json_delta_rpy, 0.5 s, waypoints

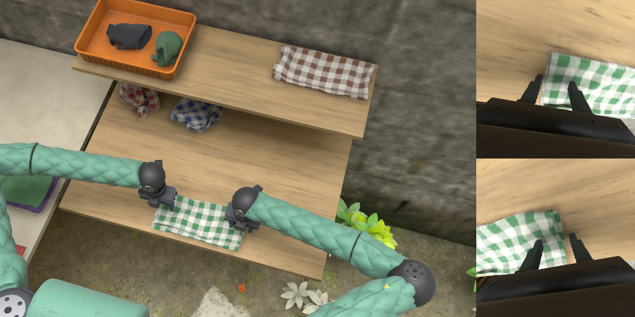R 591 -158 26, -1 7 -100, 1 -100 -7, 52. L 590 108 26, -1 -7 -100, 1 -100 7, 51. Base. Camera -19 -317 1705, 45 12 -89, 28 -96 1

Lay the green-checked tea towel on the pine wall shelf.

{"right": {"position": {"x": 0.0, "y": 2.2, "z": -7.5}, "rotation": {"roll": 0.0, "pitch": -0.5, "yaw": 0.0}}, "left": {"position": {"x": -1.0, "y": -0.4, "z": -8.1}, "rotation": {"roll": 0.0, "pitch": -0.1, "yaw": 0.0}}}
